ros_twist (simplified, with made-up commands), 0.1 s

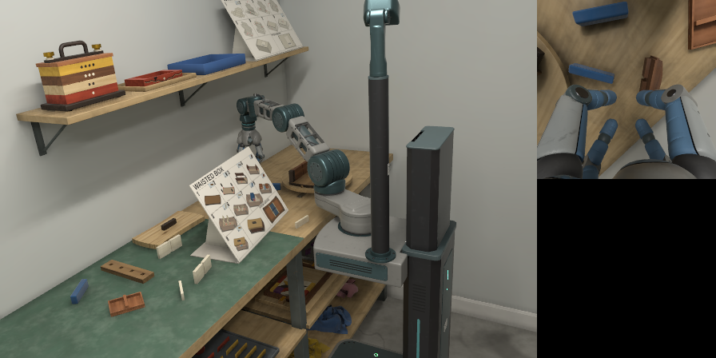R 686 -303 125, 7 -3 -100, 98 -17 8, 48, tips 0 -34 158, 33 0 157, 0 34 158, -34 0 158. Base. Camera -485 1410 817, 50 -79 -35, -86 -51 -9

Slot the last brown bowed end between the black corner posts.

twist: {linear: {x: 0.061, y: 0.056, z: -0.053}, angular: {x: 0.02, y: 0.06, z: -0.27}}
gripper: {position: 0.048}
thumb: {thumb_x: 0.000, thumb_y: 0.000, thumb_z: 0.000}
index: {index_x: 0.000, index_y: 0.000, index_z: 0.000}
middle: {middle_x: 0.000, middle_y: 0.000, middle_z: 0.000}
ring: {ring_x: 0.000, ring_y: 0.000, ring_z: 0.000}
cmd_vel: {linear: {x: 0.000, y: 0.000}, angular: {z: 0.00}}
